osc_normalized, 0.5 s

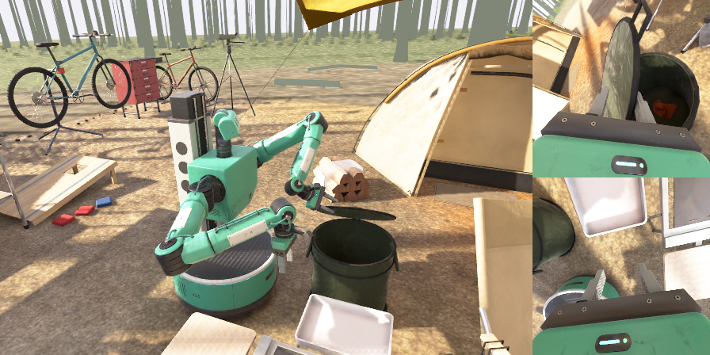R 510 -400 589, 5 0 -100, -2 -100 0, 60. L 569 60 594, 77 38 -51, -8 -74 -67, 44. Camera 846 -1299 1341, -37 84 -40, 92 40 -3

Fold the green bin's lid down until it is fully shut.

[-0.042, -0.100, 0.005, 0.004, -0.003, -0.022, -0.09, 0.013, -0.290, -0.573, 0.210, 0.182, -0.178, 0.03]
